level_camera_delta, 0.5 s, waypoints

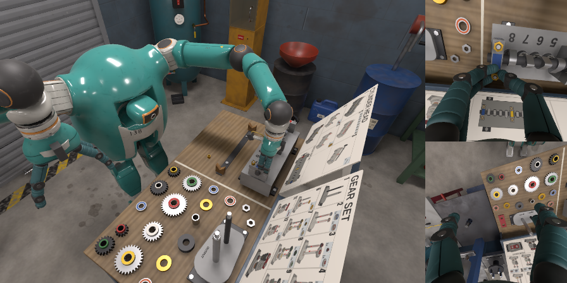R -291 424 315, 0 100 0, 69 0 72, 126, tips 0 -75 146, 12 74 147, -12 74 147. L 194 654 551, 0 100 0, 48 0 88, 2, tips 0 11 145, 12 -4 145, -12 -13 147. Base. Camera 1629, 1 70 72, 100 -1 0

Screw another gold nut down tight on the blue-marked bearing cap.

R500500500 L506500503500627500498t500492496i500503499m500509497 B500500500
